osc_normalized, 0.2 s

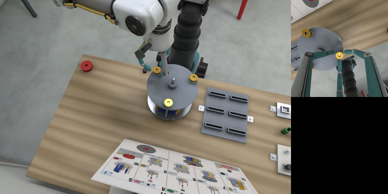R 429 -34 153, 1 0 -100, -74 -67 0, 38, tips 0 -25 199, 22 12 199, -21 13 200. Camera 782 75 738, -37 -17 -91, -35 94 -3

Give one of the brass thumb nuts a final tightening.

[0.000, 0.001, -0.005, 0.000, 0.000, 0.000, 0.57, 0.000, 0.000, 0.000, 0.000, 0.000, 0.000, 0.000, 0.000, 0.000]
